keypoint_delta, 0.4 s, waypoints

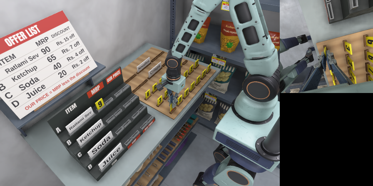R 94 778 689, 0 100 0, -77 0 64, 4. Base. Camera 847, -7 70 71, 100 10 0

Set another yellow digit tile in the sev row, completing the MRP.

R440403486496501503503500498 B500500500
